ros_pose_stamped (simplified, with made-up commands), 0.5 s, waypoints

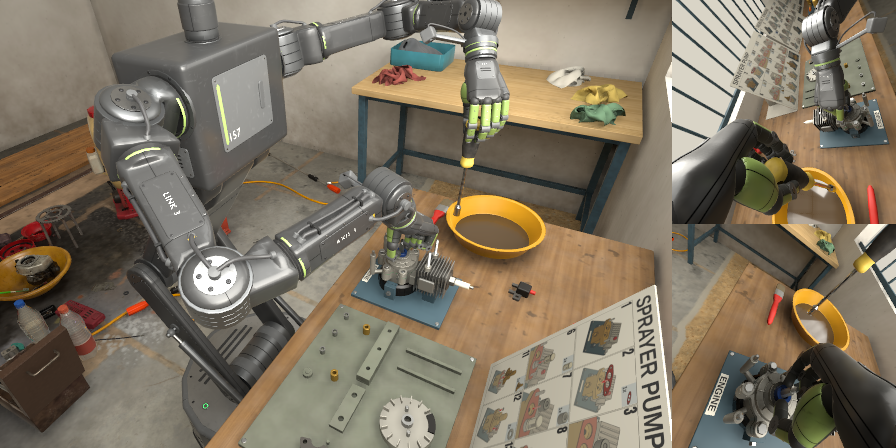R 441 2 907, -5 -6 -100, 30 95 -7, 8, tips 18 31 107, 18 62 108, 6 45 63, -10 43 56, -22 42 51. L 499 201 1100, 1 0 -100, -46 89 0, 22, tips 16 -29 124, 22 -64 125, 4 -66 125, -13 -61 121, -28 -62 109. Base. Camera 627 -635 1476, -37 71 -60, 89 45 -2
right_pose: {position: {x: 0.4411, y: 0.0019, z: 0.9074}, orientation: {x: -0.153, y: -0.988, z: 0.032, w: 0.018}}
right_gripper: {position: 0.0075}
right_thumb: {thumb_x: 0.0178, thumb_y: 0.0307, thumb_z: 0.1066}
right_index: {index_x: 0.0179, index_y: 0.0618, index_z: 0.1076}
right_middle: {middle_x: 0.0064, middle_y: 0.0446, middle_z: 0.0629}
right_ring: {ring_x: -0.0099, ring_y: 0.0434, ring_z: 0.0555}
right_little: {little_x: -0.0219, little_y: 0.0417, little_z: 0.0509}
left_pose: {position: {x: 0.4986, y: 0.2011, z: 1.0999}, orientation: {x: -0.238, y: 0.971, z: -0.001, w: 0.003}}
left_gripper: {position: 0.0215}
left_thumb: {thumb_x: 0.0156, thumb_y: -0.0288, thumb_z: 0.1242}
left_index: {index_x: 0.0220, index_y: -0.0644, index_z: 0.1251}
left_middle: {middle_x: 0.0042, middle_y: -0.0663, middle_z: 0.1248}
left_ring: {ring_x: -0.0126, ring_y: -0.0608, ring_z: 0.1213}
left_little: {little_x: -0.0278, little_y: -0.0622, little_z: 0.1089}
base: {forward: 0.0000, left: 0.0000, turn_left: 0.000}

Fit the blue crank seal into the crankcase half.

right_pose: {position: {x: 0.4413, y: 0.0013, z: 0.9095}, orientation: {x: -0.154, y: -0.987, z: 0.042, w: -0.012}}
right_gripper: {position: 0.0000}
right_thumb: {thumb_x: 0.0172, thumb_y: 0.0349, thumb_z: 0.1044}
right_index: {index_x: 0.0190, index_y: 0.0556, index_z: 0.1046}
right_middle: {middle_x: 0.0064, middle_y: 0.0447, middle_z: 0.0628}
right_ring: {ring_x: -0.0100, ring_y: 0.0437, ring_z: 0.0553}
right_little: {little_x: -0.0214, little_y: 0.0412, little_z: 0.0512}
left_pose: {position: {x: 0.4986, y: 0.2007, z: 1.1004}, orientation: {x: -0.238, y: 0.971, z: -0.001, w: 0.004}}
left_gripper: {position: 0.0071}
left_thumb: {thumb_x: 0.0184, thumb_y: -0.0535, thumb_z: 0.1153}
left_index: {index_x: 0.0207, index_y: -0.0498, index_z: 0.1203}
left_middle: {middle_x: 0.0047, middle_y: -0.0563, middle_z: 0.1208}
left_ring: {ring_x: -0.0126, ring_y: -0.0616, ring_z: 0.1213}
left_little: {little_x: -0.0277, little_y: -0.0622, little_z: 0.1089}
